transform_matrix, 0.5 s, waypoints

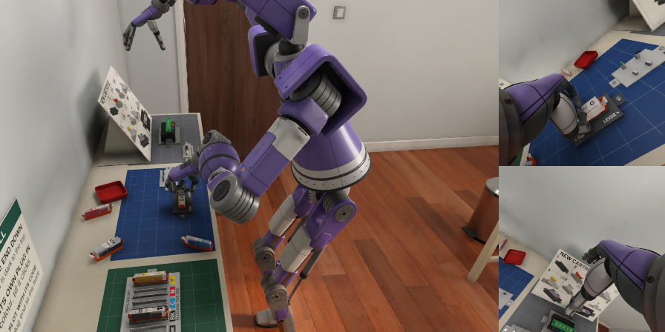R 480 -369 428, 0 0 -100, 100 0 0, 96, tips 15 -12 123, 21 106 124, 4 106 125, -13 107 122. L 385 -13 41, 7 3 -100, -100 5 -6, 6, tips 18 -31 107, 18 -60 109, 7 -44 66, -10 -41 59. Base. Camera 360 1001 773, -16 -84 -52, -98 17 4
right matrix: 0.000 1.000 0.002 0.480 1.000 0.000 0.001 -0.369 0.001 0.002 -1.000 0.428; gripper: 0.096; thumb: 0.015 -0.012 0.123; index: 0.021 0.106 0.124; middle: 0.004 0.106 0.125; ring: -0.013 0.107 0.122
left matrix: -0.043 -0.997 0.066 0.385 -0.998 0.045 0.034 -0.013 -0.037 -0.065 -0.997 0.041; gripper: 0.006; thumb: 0.018 -0.031 0.107; index: 0.018 -0.060 0.109; middle: 0.007 -0.044 0.066; ring: -0.010 -0.041 0.059
base: 0.000 0.000 0.000

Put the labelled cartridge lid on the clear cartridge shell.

left matrix: -0.042 -0.997 0.066 0.385 -0.998 0.045 0.047 -0.012 -0.050 -0.064 -0.997 0.036; gripper: 0.003; thumb: 0.018 -0.032 0.106; index: 0.019 -0.058 0.108
